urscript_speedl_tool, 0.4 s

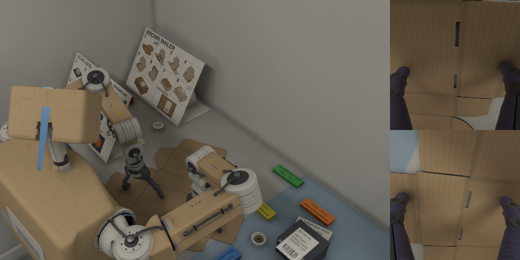R 10 1163 883, -5 100 2, -95 -6 31, 126, tips 0 -74 146, 0 74 147. L -192 1163 1024, 8 100 5, -94 6 32, 126, tips 0 72 147, 0 -74 147. Base. Camera 1983, 0 65 76, 100 0 0

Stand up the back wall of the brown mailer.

speedl(in_tool([-0.001, -0.001, -0.010, 0.00, 0.00, 0.00]), a=5) # right
rq_move(0) # right
set_thumb([0.000, 0.000, 0.000]) # right
set_index([0.000, 0.000, 0.000]) # right
speedl(in_tool([0.001, -0.003, -0.018, 0.00, 0.00, 0.00]), a=5) # left
rq_move(0) # left
set_thumb([0.000, 0.006, -0.002]) # left
set_index([0.000, 0.000, 0.000]) # left
set_base([0.000, 0.000, 0.000])
